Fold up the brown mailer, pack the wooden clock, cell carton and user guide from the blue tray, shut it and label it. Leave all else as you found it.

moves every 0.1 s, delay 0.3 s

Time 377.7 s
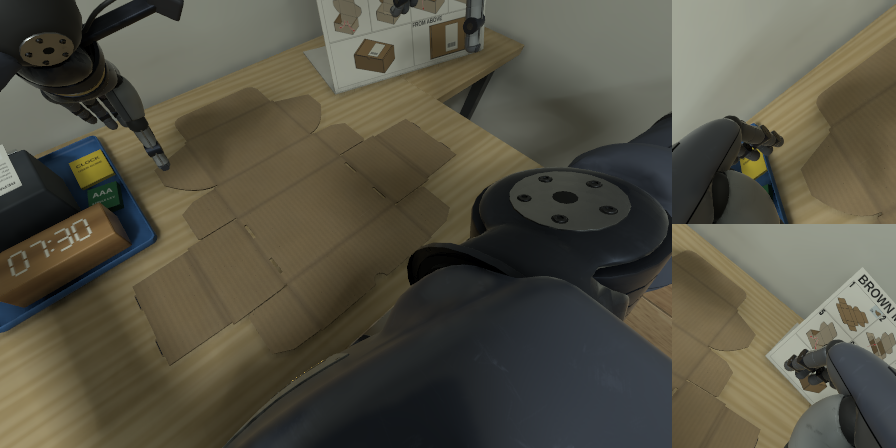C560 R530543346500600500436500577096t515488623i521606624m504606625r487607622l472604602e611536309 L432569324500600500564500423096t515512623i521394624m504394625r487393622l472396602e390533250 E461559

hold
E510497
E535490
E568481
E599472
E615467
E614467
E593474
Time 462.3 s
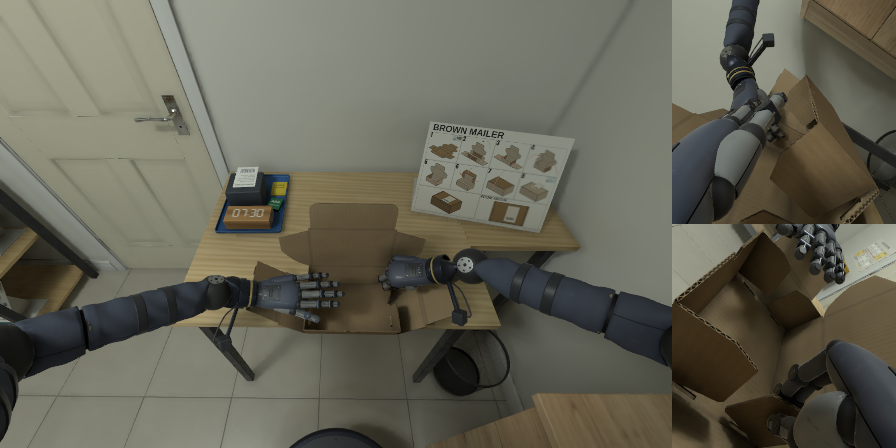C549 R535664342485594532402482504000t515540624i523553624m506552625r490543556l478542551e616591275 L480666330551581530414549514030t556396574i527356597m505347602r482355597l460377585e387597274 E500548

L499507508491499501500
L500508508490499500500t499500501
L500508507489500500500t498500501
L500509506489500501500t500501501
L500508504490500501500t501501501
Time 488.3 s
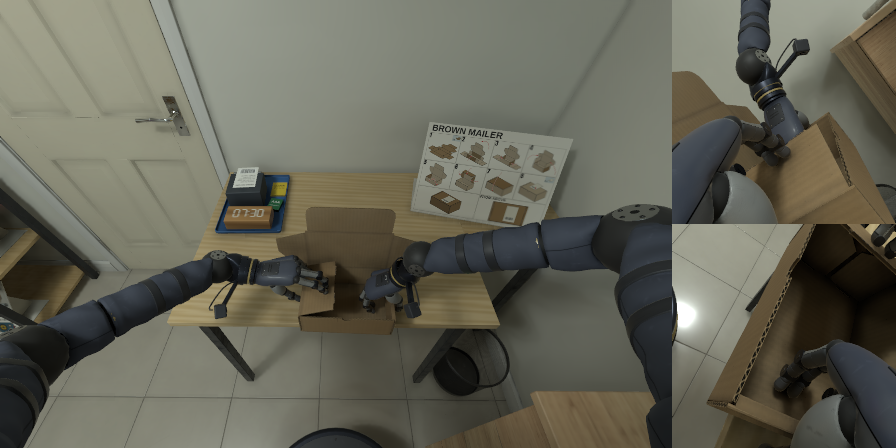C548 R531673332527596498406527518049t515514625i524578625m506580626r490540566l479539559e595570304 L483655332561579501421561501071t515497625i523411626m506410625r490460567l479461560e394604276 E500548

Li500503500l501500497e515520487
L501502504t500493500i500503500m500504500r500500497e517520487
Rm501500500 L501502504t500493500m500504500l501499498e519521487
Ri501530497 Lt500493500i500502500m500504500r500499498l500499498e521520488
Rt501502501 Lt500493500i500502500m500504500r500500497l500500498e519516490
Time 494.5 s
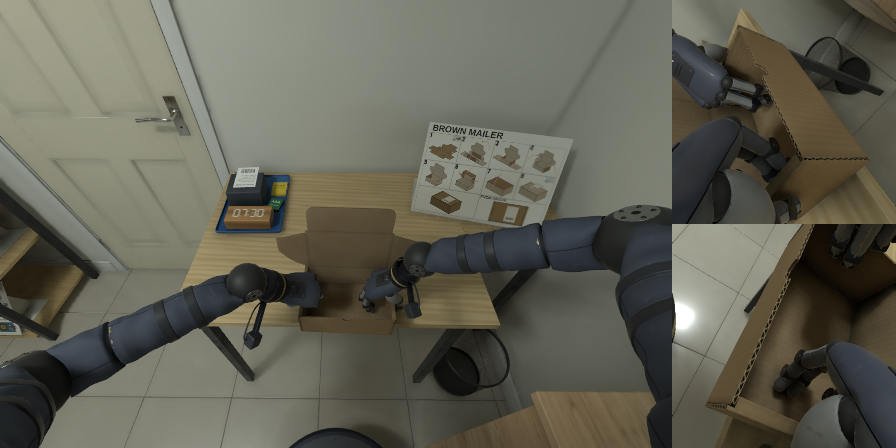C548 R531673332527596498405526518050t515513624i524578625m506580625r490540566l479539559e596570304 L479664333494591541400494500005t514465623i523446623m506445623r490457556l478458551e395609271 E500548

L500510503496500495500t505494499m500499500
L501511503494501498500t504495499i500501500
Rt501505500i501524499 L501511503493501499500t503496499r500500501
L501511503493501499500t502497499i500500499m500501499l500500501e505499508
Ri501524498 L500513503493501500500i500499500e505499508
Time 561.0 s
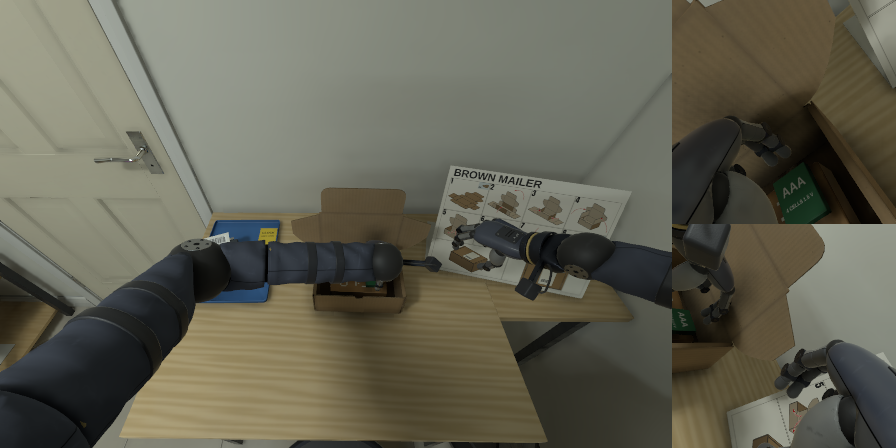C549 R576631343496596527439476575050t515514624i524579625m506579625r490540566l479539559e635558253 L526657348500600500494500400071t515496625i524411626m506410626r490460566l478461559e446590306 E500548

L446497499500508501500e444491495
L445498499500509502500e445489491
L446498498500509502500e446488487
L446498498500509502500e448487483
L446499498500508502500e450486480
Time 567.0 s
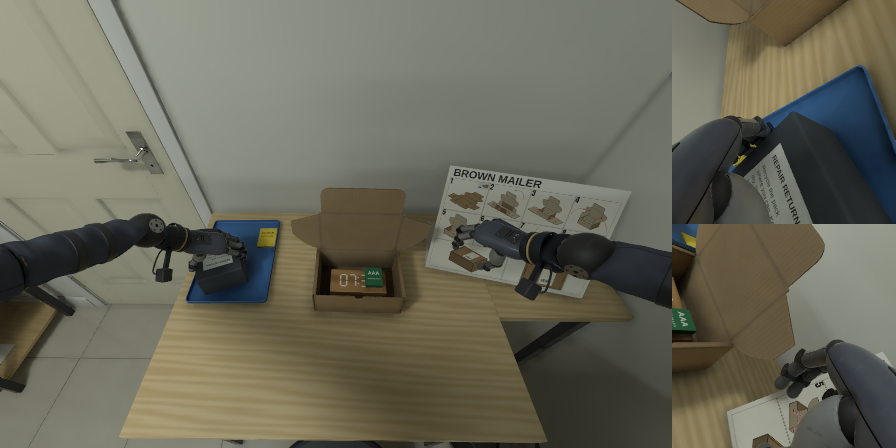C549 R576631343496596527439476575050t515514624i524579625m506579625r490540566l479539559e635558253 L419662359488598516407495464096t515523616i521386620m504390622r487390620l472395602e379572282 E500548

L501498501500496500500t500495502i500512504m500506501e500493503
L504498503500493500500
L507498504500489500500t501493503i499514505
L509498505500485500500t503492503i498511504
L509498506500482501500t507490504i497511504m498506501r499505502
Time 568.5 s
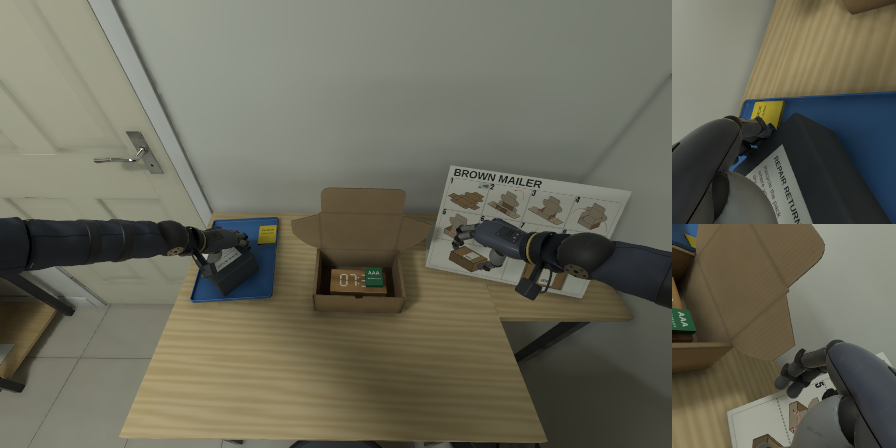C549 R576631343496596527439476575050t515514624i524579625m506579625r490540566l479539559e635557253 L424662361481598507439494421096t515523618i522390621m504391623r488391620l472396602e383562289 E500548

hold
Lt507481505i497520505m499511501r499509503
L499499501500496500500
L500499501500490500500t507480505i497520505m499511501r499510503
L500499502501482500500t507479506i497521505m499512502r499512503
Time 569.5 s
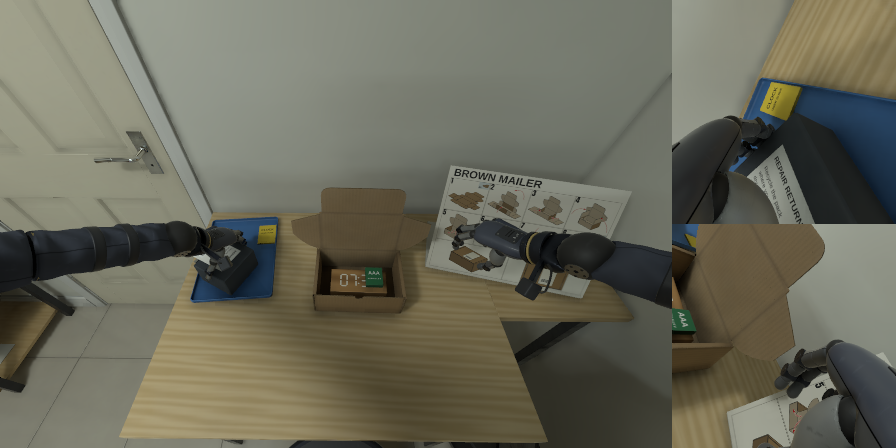C549 R576631343496596527439476575050t515514624i524579625m506579625r490540566l479539559e636557253 L424662361480598501462493408096t515523618i521391621m504391624r487392621l472396602e382568286 E500548

L502499502501477500500t506472507i498524505
L502499502501477500500
L502499502501477500500
L502499502501477500500
L501499503501477500500e513505511
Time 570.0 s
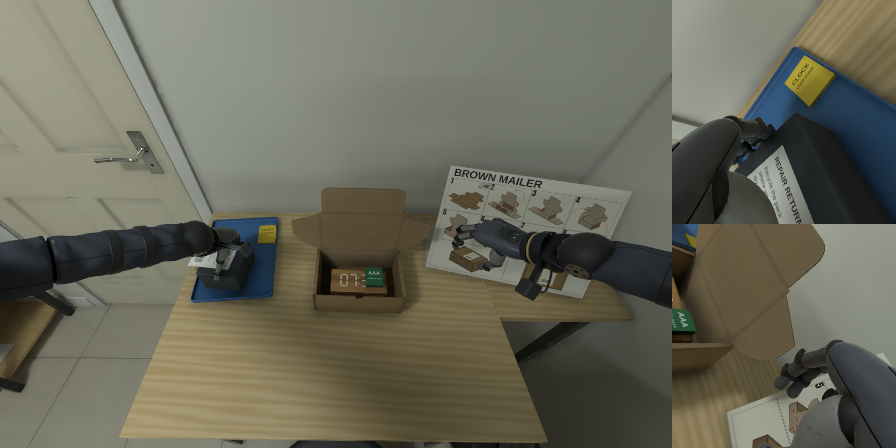C549 R576631343496596527439476575050t515514624i524579625m506579625r490540566l479539559e636557253 L424662362480598495494493400096t514524618i521391621m504392624r488392621l472396602e384572287 E500548

L501499503501477500500
L501499503501477501500r499514503
L501499502501477501500
L501499502501477501500
L501499502501477501500
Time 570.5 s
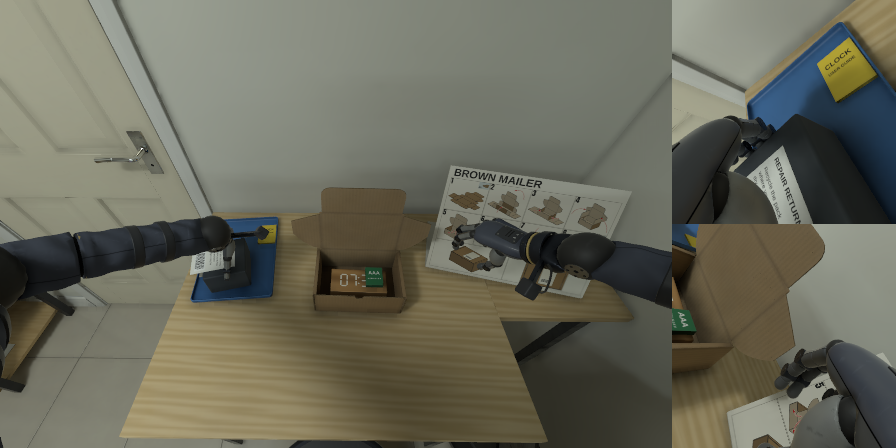C549 R576631343496596527439476575050t515514624i524579625m506579625r490540566l479539559e636557253 L424662362484598487534493406096t513524618i521392621m504392624r488392621l472396602e390576292 E500548

L501499502501477501500e517503512
L501499503501477501500t509470508m499514502
L500499503501477501500
L500499502500477501500
L499499501500477501500
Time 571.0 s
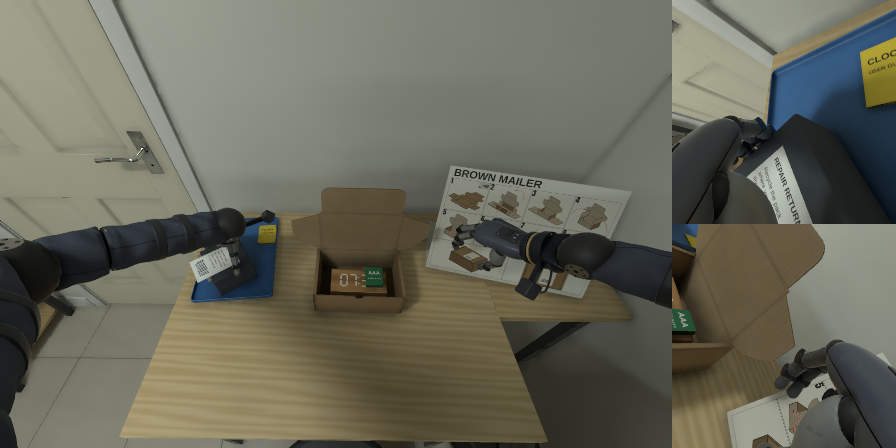C549 R576631343496596527439476575050t515514624i524579625m506579625r490540566l479539559e636557253 L424662363490598483565493425096t513524618i521392622m504392624r487392621l472396602e397578296 E500548

L499499502501477501500
L499499502501477501500
L499499501500477501500
L499499501500478501500
L499499501500484501500i497522504m499513501r499514503
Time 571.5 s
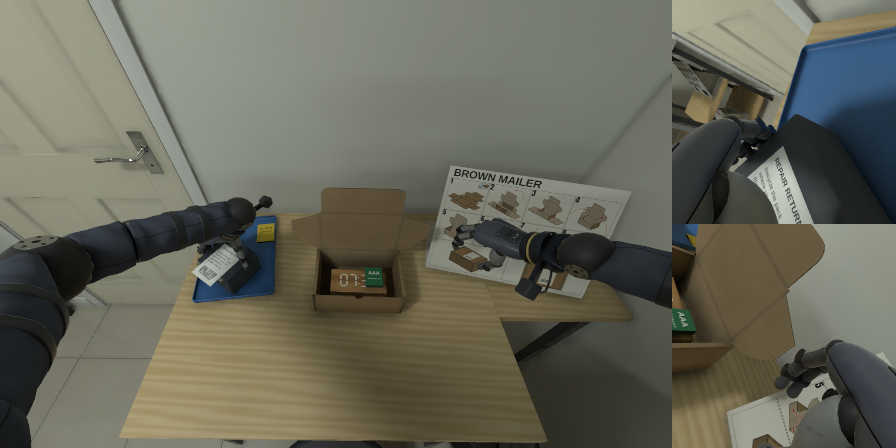C549 R576631343496596527439476575050t515514624i524579625m506579625r490540566l479539559e636558253 L424662364497598481588493453096t514525618i521392622m504392624r487393621l472396602e404581300 E500548

hold
hold
L500502500
L500504499
L500504495
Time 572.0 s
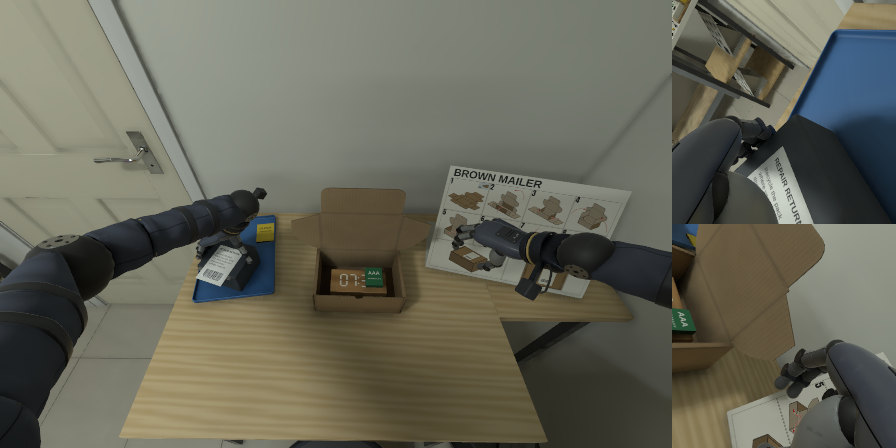C549 R576631343496596527439476575050t515514624i524579625m506579625r490540566l479539559e636557253 L423662364501598480595493470096t514525618i520392622m504392624r487393621l472396602e408583301 E500548

L500504488e495499498
L500504478
L500504469t505470507i498522505r500515504
L500504461r500513503
L500504457t496470507m500511501
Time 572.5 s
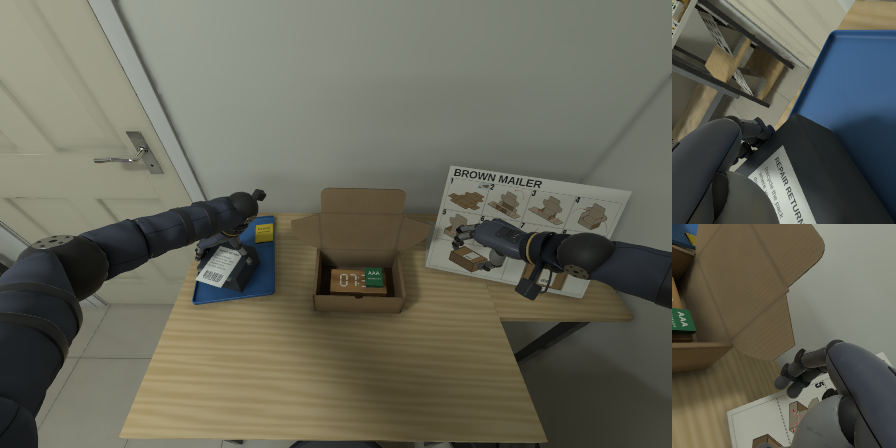C549 R576631343496596527439476575050t515514624i524579625m506579625r490540566l479539559e635557253 L423662361502598481595493470096t518525618i520392621m504393624r487393622l472396602e406582300 E500548

L500505455t491471507i500524505m501511501r501511502
L500505456t487470507r502510502e482501485
L500505458t484470507m502512501e485500487
L500505463t483470507i501525505r502510502e488501489
L499505470t482469507m502512501r502510502
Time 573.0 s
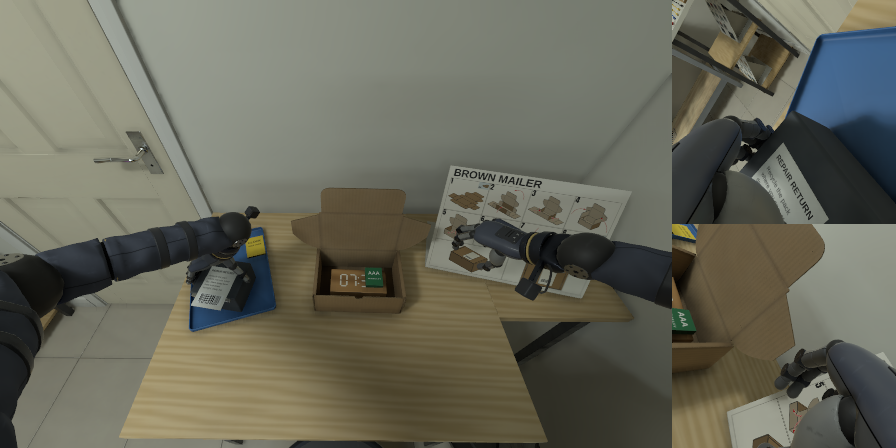C549 R576631343496596527439476575050t515514624i524579625m506579625r490540566l479539559e635557253 L423662341503598481596492473096t529524618i519391621m503394624r486396623l472396602e393582291 E500548

L499505478t482469507i501524505
L499505486t482468507r502511502
hold
Lt482468507i500523505m502512501
hold
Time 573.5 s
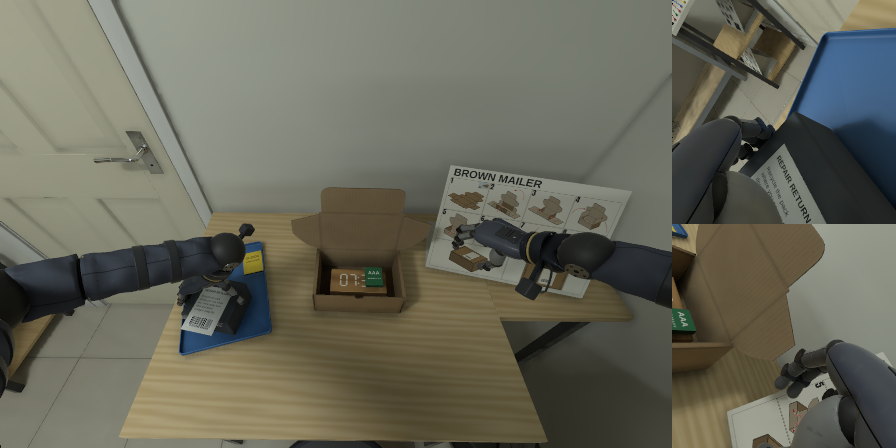C549 R576631343496596527439476575050t515514624i524579625m506579625r490540566l479539559e635557253 L423661330503598481596492474096t523525618i521392622m504394624r488395622l472396602e388582287 E500548

Lt489472508i500517504m501509501r501508502
Lt497492504i500505502m500503501r500503501
Lt501500500i500499500m500499500r500499500l500499500
Lt500501499i500498499m500498499r500498499l500498498
Lt499502498i499498498m500496497r500496498l500496497
Lt498504497i499497497m499496497r500496497l500494496
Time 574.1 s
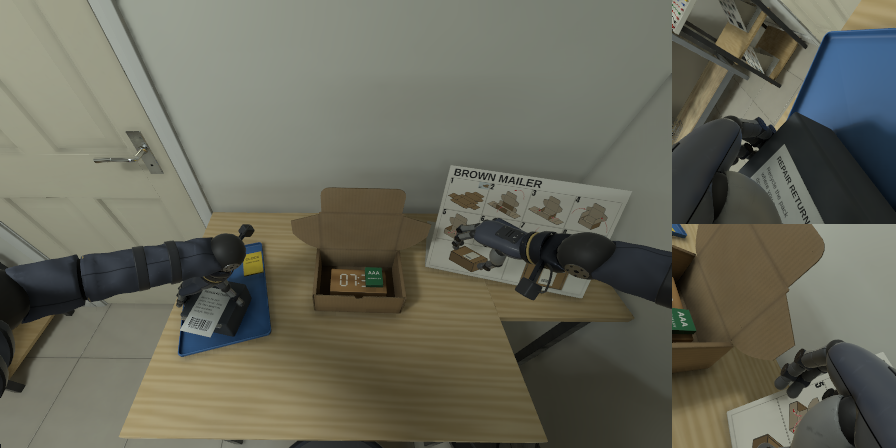C549 R576631343496596527439476575050t515514624i524579625m506579625r490540566l479539559e635557253 L423661330503598481596492475096t523527617i522391621m505393624r488395622l472396602e388582287 E500548

Lt495505495i499487491m499488493r500490494l500488491
Lt493503496i500486491
Lt491499498i500492495m500492495r500491494
Lt495496501i500501501r500493495l499495496
L501498500t498496502l499496496
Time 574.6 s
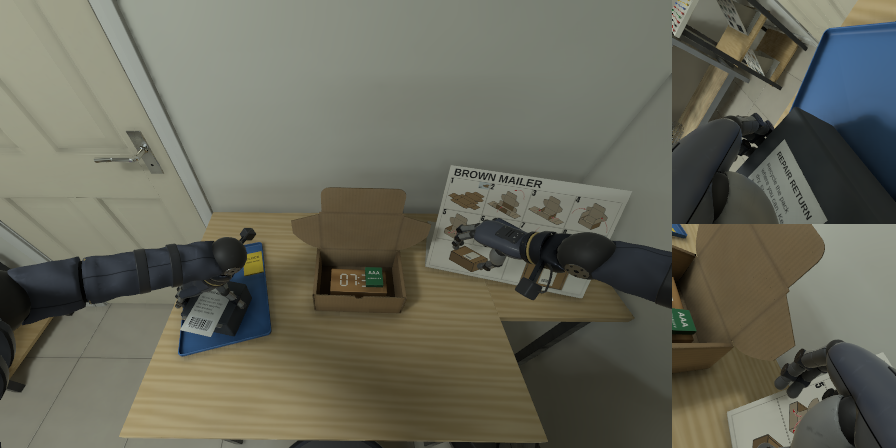C549 R576631343496596527439476575050t515514624i524579625m506579625r490540566l479539559e635557253 L423662329501598480596494473096t521532612i521381615m504384619r488386618l472389597e388582287 E500548

L500490500t500497502m500499500
L500482500
L500477500t500499501
L500478500
L500486499
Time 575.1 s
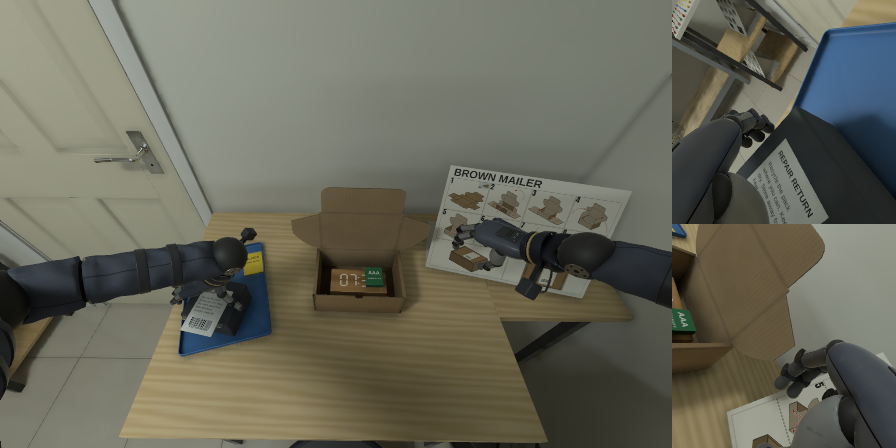C549 R576631343496596527439476575050t515514624i524579625m506579625r490540566l479539559e635557253 L423660329501598480596494473096t515529613i521379614m504378615r488378612l471382591e387581287 E500548

hold
hold
hold
Li500501501
Lt500497503i501504504m500503502r499509503l500501502
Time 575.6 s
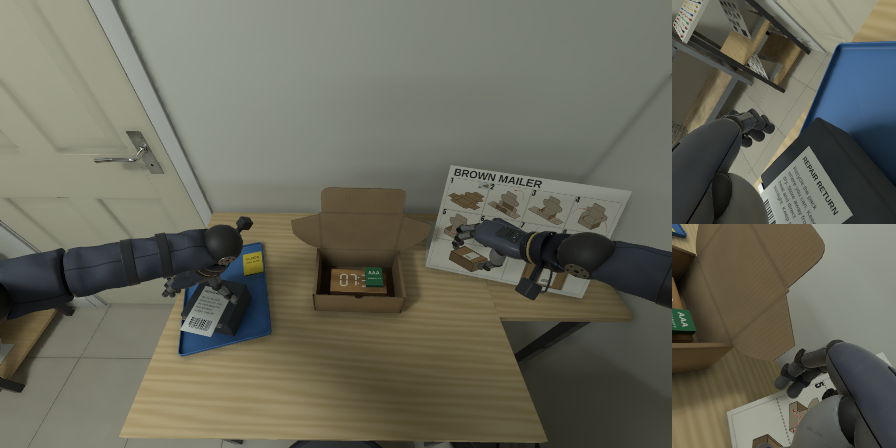C549 R576631343496596527439476575050t515514624i524579625m506579625r490540566l479539559e635557253 L423652329501598480596494473096t515528614i521379614m504378615r488378612l471382591e386578286 E500548

Lt502492506i502509508m501507506r499543505l501519512
Lt501488508i503512508m502512508r501574480l505559511
Lt502488506i502512506m502513507r503568456l507575482
Lr503535455l505554458
Lt499495502m500504502r502509476l502521461
Lt498498501l501503483
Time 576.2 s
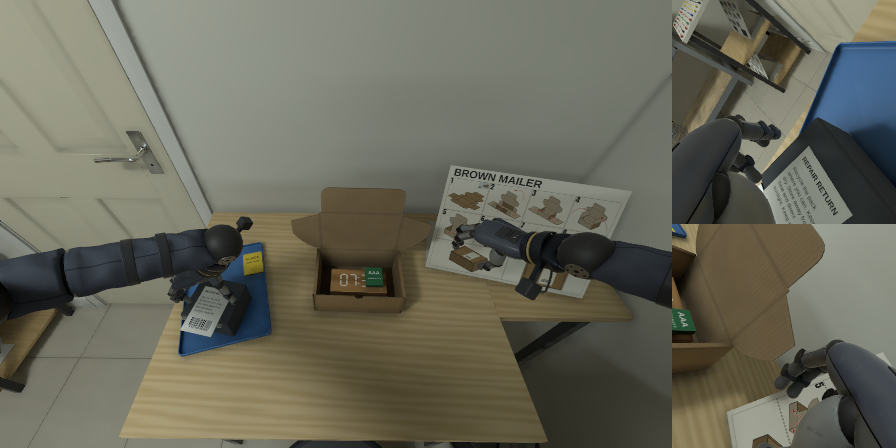C549 R576631343496596527439476575050t515514624i524579625m506579625r490540566l479539559e636557253 L423653329501598480596494473096t516517621i523393624m506389623r488451594l476440601e386578286 E500548

Lr500501495l501500494
hold
L499495502500503500500t500499500i500498499m500501500l501500497
L499487504500509500500t500487503i500504501m500507501r500500498l500500498
L498485506500514499500t500497501i501500500m500504500r500500499l500500499
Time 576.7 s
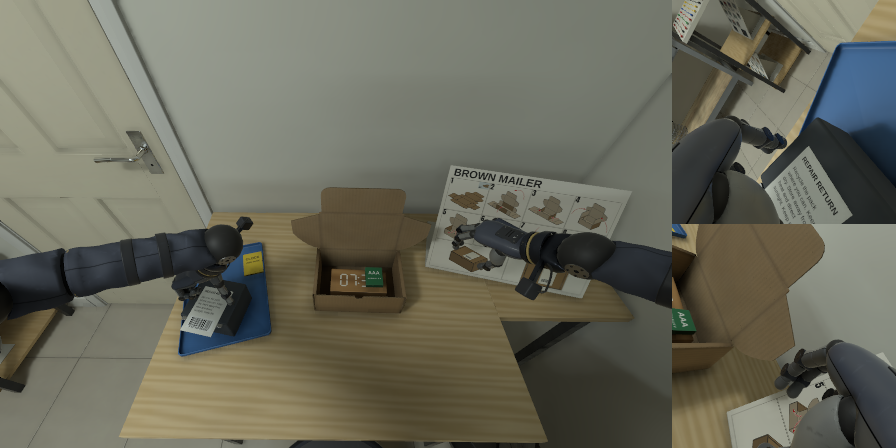C549 R576631343496596527439476575050t515514624i524579625m506579625r490540566l479539559e636557253 L423653329501598480596494473096t515512623i523398626m506393625r490460567l478461561e386578286 E500548

L498491507499517498500t500487503i500501501m500505501e492487496
L498497508499519498500t500503499i500495498m500501499
L498499509500519498500i500497499
L498500508500519498500
L497500508500519498500m500499500
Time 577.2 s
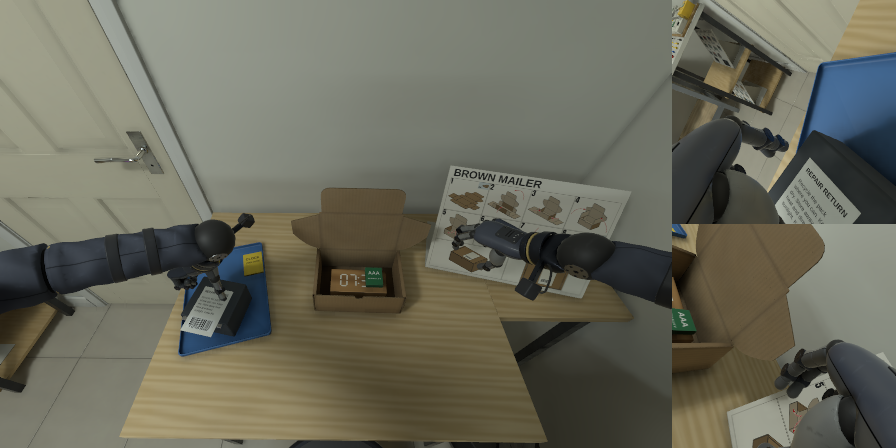C549 R576632343496596527439476575050t515514624i524579625m506579625r490540566l479539559e635558253 L422648332498598479586492449086t515502626i523402626m506399626r490460566l478461559e382574285 E500548

L498500508500519498500
L498499508499519498500
L498499508499519498500
L498500508500519498500
L498500508500519497500
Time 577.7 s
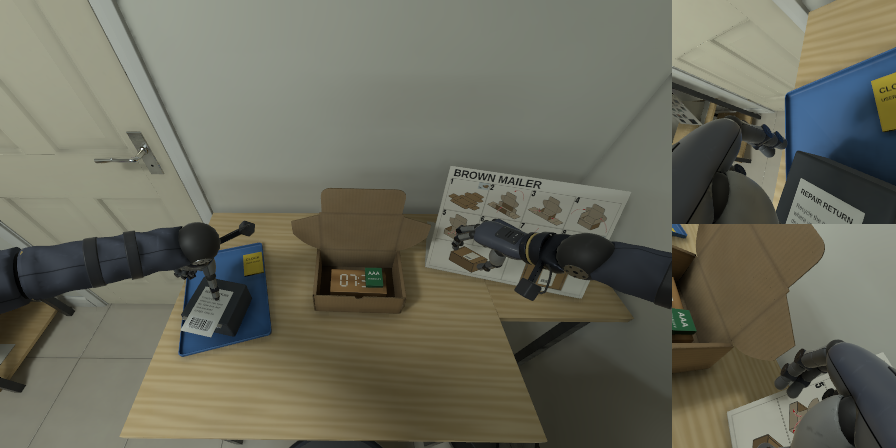C549 R576632343496596527439476575050t515514624i524579625m506579625r490540566l479539559e635558253 L421648337494598480562488423094t515508624i524399626m506398625r490460566l478461559e378571281 E500548

L497500508500519497500e493491493
L497500508500518498500e494492494
L498500508500518498500
L498500508500519498500
L498500508500519498500
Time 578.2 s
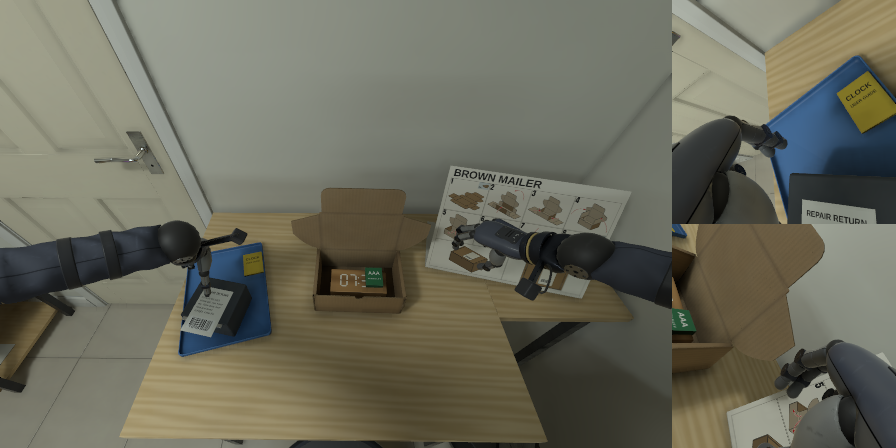C549 R576631343496596527439476575050t515514624i524579625m506579625r490540566l479539559e636557253 L420648341491598482534486407094t515508624i524399626m506398625r490460566l478461559e375568277 E500548

L497499508500519498500
L498499508500519498500
L498500508500519498500
L498500508499519498500
L497500508499518498500
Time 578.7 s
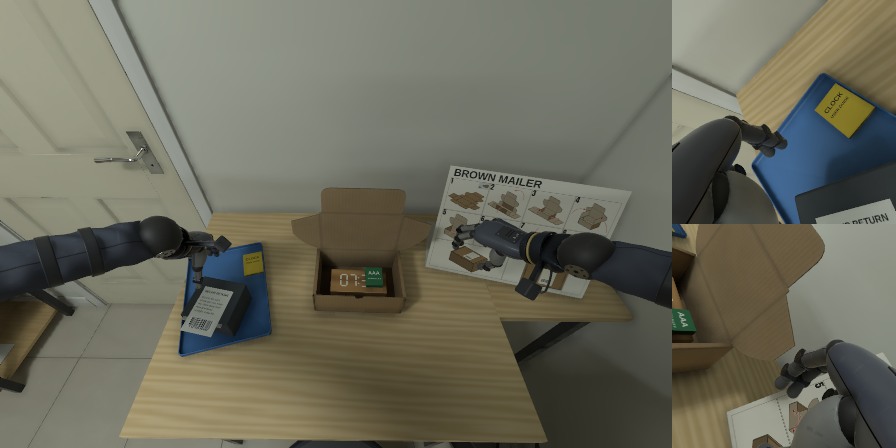C549 R576631343496596527439476575050t515514624i524579625m506579625r490540566l479539559e636557253 L419648345488598485499485401094t515508624i524399626m506398625r490460566l478461559e373566274 E500548

L497500508500518497500
L497500508500519498500
L498499508500519498500e502495505
L498500508499519498500
L498500508499519498500
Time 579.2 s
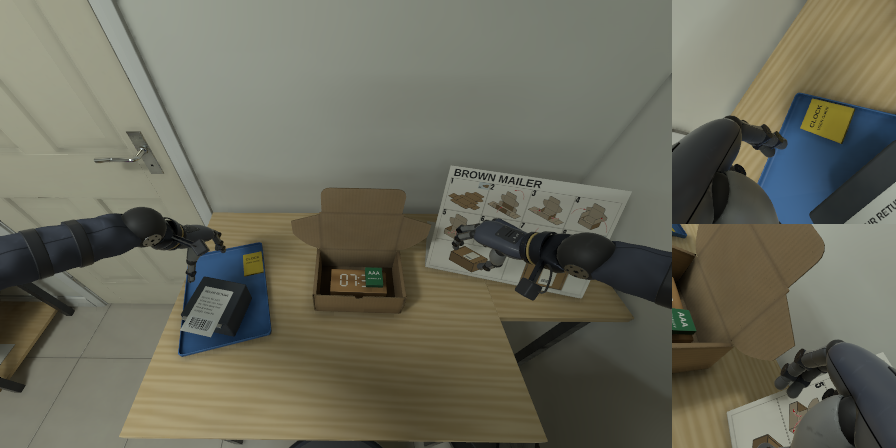C549 R576631343496596527439476575050t515514624i524579625m506579625r490540566l479539559e636558253 L417648350487599489462484409094t515508624i524399626m506398625r490460566l478461559e372564273 E500548

L498501508500520498500
L498501508500520498500
L498501507500519498500
L499501508500519498500
L499502508499519498500
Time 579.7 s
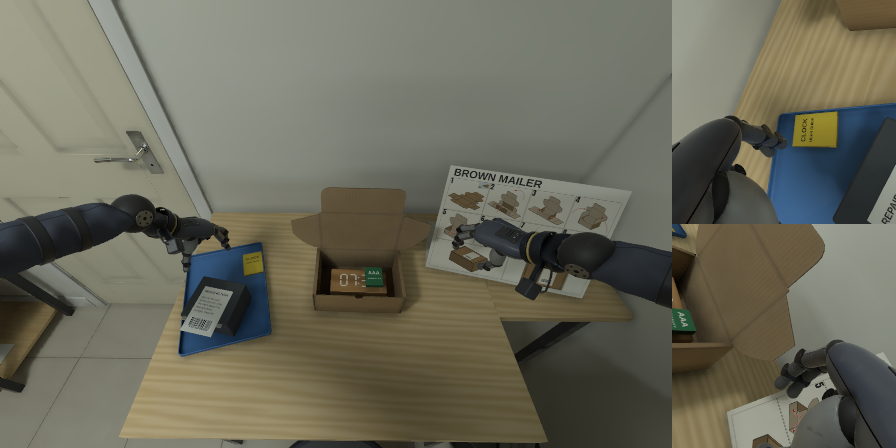C549 R576631343496596527439476575050t515514624i524579625m506579625r490540566l479539559e636557253 L416648355487599492432486428094t515508624i524399626m506398625r490460566l478461559e374565277 E500548

L500503509499519498500
L500505509500519498500
L501507509500520498500
L507514509500517499500
L516527509500511499500e525515521
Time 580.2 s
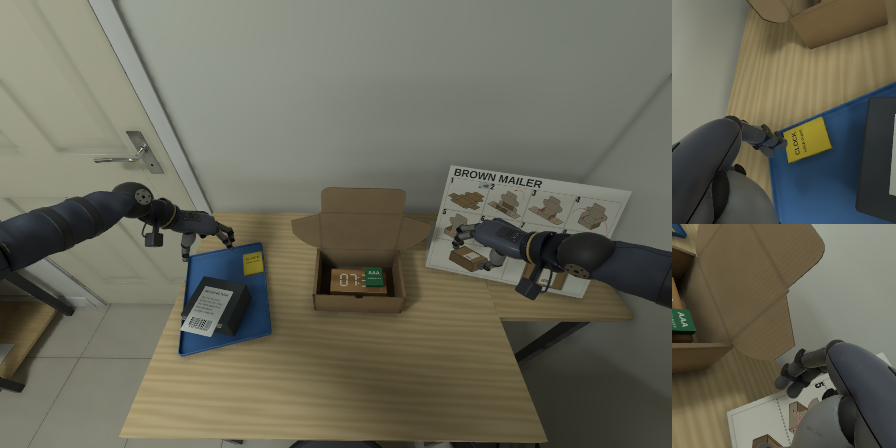C549 R576631343496596527439476575050t515514624i524579625m506579625r490540566l479539559e636557253 L416649359489599495412488453094t515508624i524399626m506398625r490460566l478461559e378569281 E500548

L517528507500506500500e522515515
L509515503e511509507
L502503500500501500500
hold
L499500500
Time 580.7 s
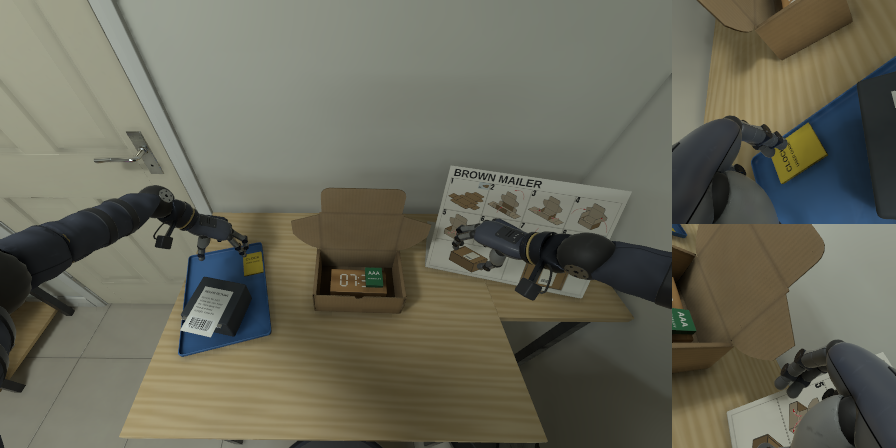C549 R576631343496596527439476575050t515514624i524579625m506579625r490540566l479539559e635557253 L421660363490599497404489474094t515508624i524399626m506398625r490460566l478461559e390578291 E500548

hold
hold
L501513500
L501525499
L500529499
